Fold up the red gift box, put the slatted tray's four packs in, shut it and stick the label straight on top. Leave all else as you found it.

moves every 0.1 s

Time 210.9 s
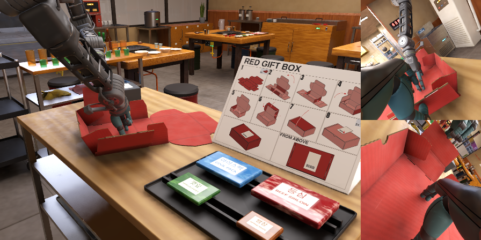C522 R453606487522597508476497597096t515486622i524605624m506606625r490541566e423492408 L420580531513594468466535587028t516483607i516423607m506456574r490460566e374528654

L495487527505500502500
L513480515507500503500
L531483505509500504500e535503497
L544490497509500503500e546509487
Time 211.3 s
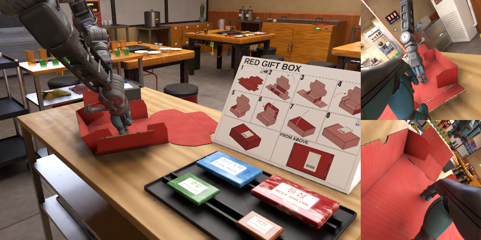C522 R453606487522597509476497597096t515486622i524605624m506606625r490541566e423492408 L422576540510596475465527590028t516483607i516423607m506456574r490460566e380524658

L549499495509500503500
L549503493508499504500
L548506492507499505500
L544511491506499507500
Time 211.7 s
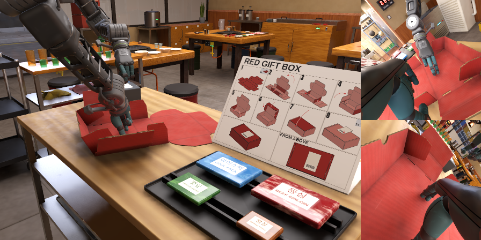C522 R453606487522597509476497597096t515486622i524605624m506606625r490541566e423492408 L442576538504599487464513592028t516483607i516423607m506456574r490460566e399528649

L541516489504499510500
L536521487503498512500
L530523487502498513500
L516516492501499509500
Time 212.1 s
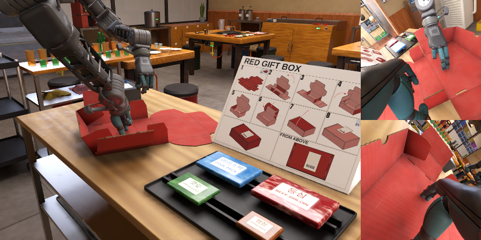C522 R453606487522597509476497597096t515486622i524605624m506606625r490541566e423492408 L460585532486599493461501592028t516483607i516423607m506456574r490460566e414529636

L505506498
hold
hold
hold
hold
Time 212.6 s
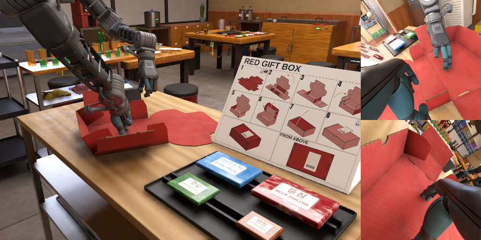C522 R453606487522597508476497597096t515486622i524605624m506606625r490541566e423492408 L461586531484598494461499592028t516483607i516423607m506456574r490460566e416529634

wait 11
Ri503486503
hold
hold
Ri503485504
hold
hold
Ri503486503
hold
hold
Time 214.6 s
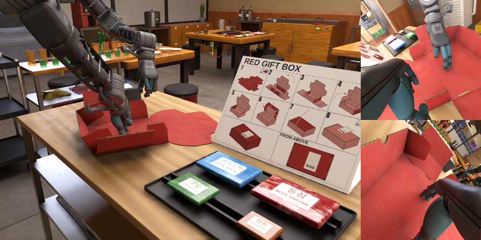C522 R453606487522597508476497597096t515486622i524605624m506606625r490541566e423492408 L461586531484598494461499592028t516483607i516423607m506456574r490460566e416529634

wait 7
Ri502486503
hold
Ri502486504
Ri502485504
hold
Ri502486503
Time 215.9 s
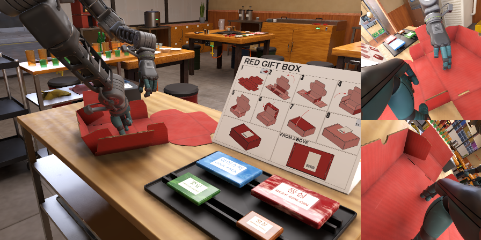C522 R453606487522597508476497597096t515486622i524605624m506606625r490541566e423492408 L461586531484598494461499592028t516483607i516423607m506456574r490460566e416529634

hold
hold
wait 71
L499507502t500499500i500502500
L500513502t500495500i500505500
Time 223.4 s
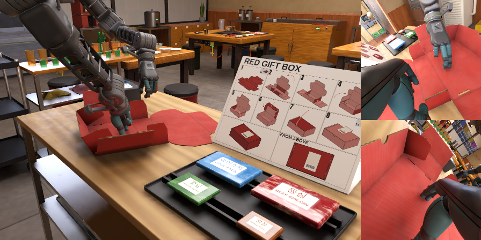C522 R453606487522597508476497597096t515486622i524605624m506606625r490541566e423492408 L462588531484598494461499592027t516483607i516424607m506456574r490460566e416529634

L500516501t501495500
L500516501t501496500i501505500
L500516501t501498500i501505500
L499515502t500498500i500505500
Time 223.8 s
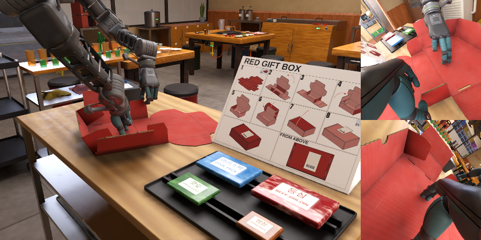C522 R453606487522597508476497597096t515486622i524605624m506606625r490541566e423492408 L462594531484598494461499592020t517478607i517430607m506456574r490460566e415530632

L499514501i500505500
L499515501t500497500i500505500
L499515501t501496500i501505500
L499514502t501496500i501505500
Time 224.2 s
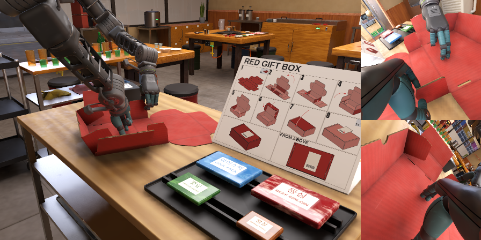C522 R453606487522597508476497597096t515486622i524605624m506606625r490541566e423492408 L462600531484598494461499592013t517475607i518436608m506456574r490460566e414531630

L499514502t501496500i501505500
L499513502t500496500i500505500
L498508502t500496500i500505500
Lt500496500i500505500
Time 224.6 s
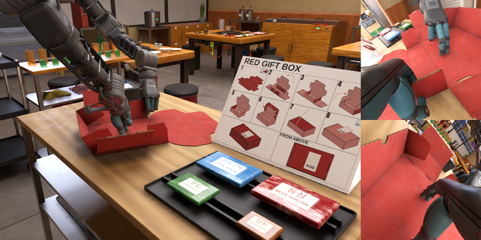C522 R453606487522597508476497597096t515486622i524605624m506606625r490541566e423492408 L462605531484598494461499592004t518469607i518443608m506456574r490460566e414532629

L499501501t500496500i501505500
Lt500496500i501505500
Lt500496500
Lt500496500
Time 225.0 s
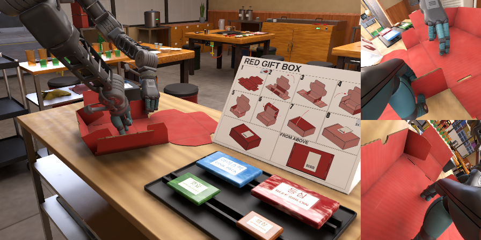C522 R453606487522597508476497597096t515486622i524605624m506606625r490541566e423492408 L462605531484598494461499592000t517464607i519448608m506456574r490460566e414532629

Lt500501499
Lt501494495i501507495m500500499r500500498
Lt502487491i503513490m500500497r500500497
Lt503482489i504516488r500500497
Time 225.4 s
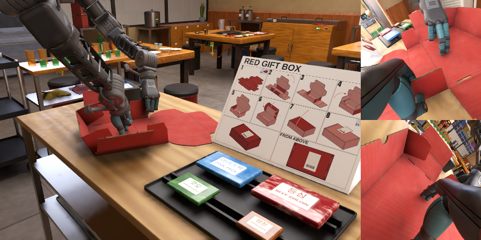C522 R453606487522597508476497597096t515487622i524605624m506606625r490541566e423492408 L462605531484598494461500592000t518463605i519449607m506456573r490460564e414532629

L497498502501500499500t502486492i503515490m500500497r500500497
L492492500503501493500t501488494i503513492m500500497r500500497
L485486497506501486500t501490494i502511492m500500497r500500497
L479483495507500483500t501491495i502510493m500500497r500500497
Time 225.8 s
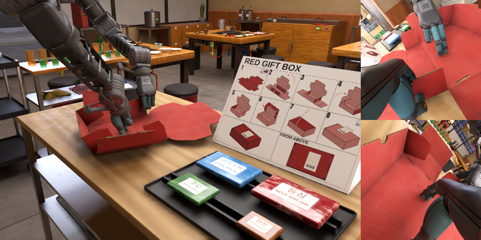C522 R453606487522597508476497597096t515486622i524605624m506606625r490541566e423492408 L460601530498600499461500592000t517463606i520449608m506456569r490460560e411533630

L476484493507500483500t501493496i502509493m500500497r500499497
L474488492507500483500t501494496i501509494m500500497r500499497
L472492491507500483500t501494497i501508495m500500497
L470497490507501483500m500500497r500499498
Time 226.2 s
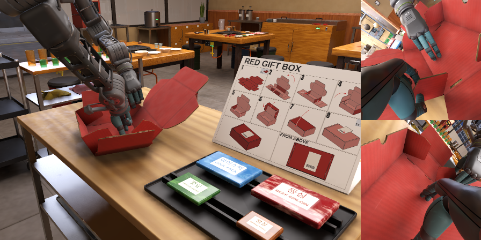C522 R453606487522597509476497597096t515487622i525606624m506606625r490541566e423492408 L453596528520598507461501592000t516463606i521449608m506456565r490459557e401537630

L469501490507501483500t502494497i499507495
Ri500486503 L469506490507500483500t503494497m500499498r500499499
L472509492506500485500i497506495
L481507495504501491500t504493498
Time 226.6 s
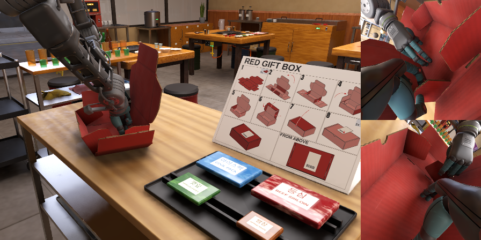C522 R452606487522597509476497597096t515487622i524606624m506606625r490541566e423492408 L443597524544588516461502592000t516465606i524450608m506455563r490457556e389541626

L491504499
Ri501485504
hold
Ri501486504
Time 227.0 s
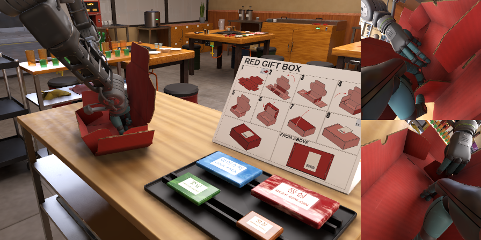C522 R452606487522597509475497597096t515487622i524605624m506606625r490541566e423492408 L443597523545588516462502592000t516465606i524450608m506455563r490457556e388542625

Lt504494498i496506495
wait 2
Rm500501500
hold
Ri500486503
hold
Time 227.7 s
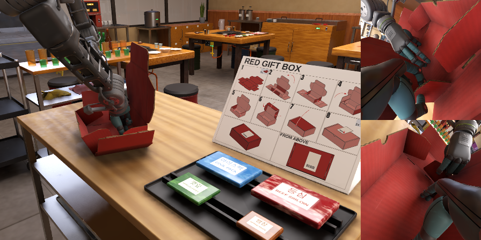C522 R452606487522597509475497597096t515487622i524605624m506606625r490541566e423492408 L443597523545588516462502592000t517465606i524450608m506455563r490457556e388542625

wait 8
Ri501486503
hold
hold
hold
hold
hold
L497504501501500498500t504491496i497508493m500500501r500500501
L497505501502500497500t505485492i498513489
